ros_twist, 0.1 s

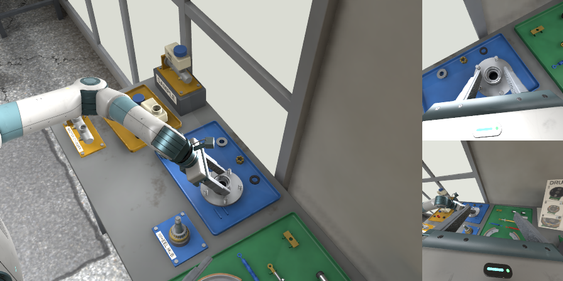R 485 -371 351, 79 44 -43, 30 -89 -35, 128. L 705 11 67, 54 -19 -82, -34 -94 0, 66. Camera 301 -598 1130, 33 55 -77, 87 -50 1

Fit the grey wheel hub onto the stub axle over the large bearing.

right_twist: {linear: {x: 0.000, y: 0.000, z: 0.000}, angular: {x: 0.00, y: 0.00, z: 0.00}}
right_gripper: {position: 0.128}
left_twist: {linear: {x: 0.003, y: 0.001, z: 0.000}, angular: {x: 0.00, y: 0.00, z: 0.00}}
left_gripper: {position: 0.026}
